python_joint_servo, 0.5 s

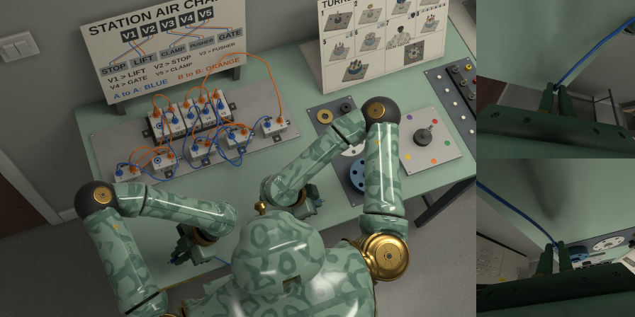R joints 115 28 -123 136 134 -119 61, 308 -236 56, -6 -58 -81, 99 -11 1, 12. L joints 112 13 -117 130 140 -117 67, 292 161 56, -6 58 -81, -100 -10 0, 12. Torso joints 274. Base. Camera -51 175 1461, 36 -17 -92, -36 -93 3
right.servo_j([2.000, 0.493, -2.138, 2.373, 2.338, -2.085, 1.068])
right.gripper.move(0.012)
left.servo_j([1.957, 0.223, -2.039, 2.266, 2.451, -2.043, 1.176])
left.gripper.move(0.012)
torso.move(0.274)
base.move(0.000, 0.000, 0.000)

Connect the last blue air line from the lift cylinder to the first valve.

right.servo_j([1.930, 0.563, -1.796, 2.051, 2.307, -1.915, 0.862])
right.gripper.move(0.000)
left.servo_j([1.927, 0.615, -1.786, 2.231, 2.302, -1.921, 0.978])
left.gripper.move(0.000)
